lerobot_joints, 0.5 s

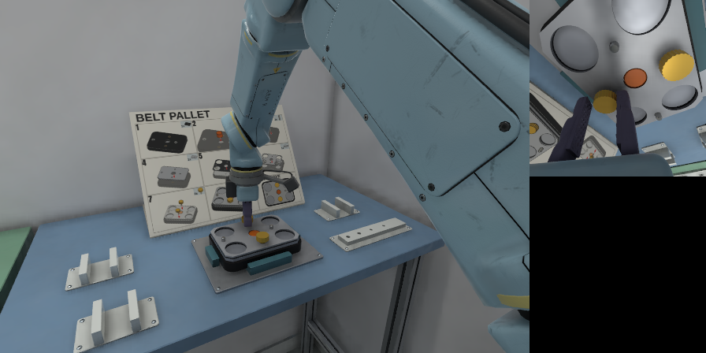R joints 1 46 -6 88 -8 54 -94, 635 -48 63, -1 0 -100, -94 34 1, 31. Torso joints 539. Base. Camera 135 170 361, 83 -43 -34, -46 -89 1
{"j1.pos": 0.7, "j2.pos": 46.3, "j3.pos": -6.5, "j4.pos": 88.1, "j5.pos": -7.9, "j6.pos": 53.9, "j7.pos": -93.9, "grip.pos": 43, "t1.pos": 539.1, "forward.pos": 0.0, "left.pos": 0.0, "turn_left.pos": 0.0}

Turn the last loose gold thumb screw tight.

{"j1.pos": 11.3, "j2.pos": 46.8, "j3.pos": 8.3, "j4.pos": 87.3, "j5.pos": -22.3, "j6.pos": 54.2, "j7.pos": -142.3, "grip.pos": 0, "t1.pos": 539.4, "forward.pos": 0.0, "left.pos": -0.1, "turn_left.pos": 0.0}
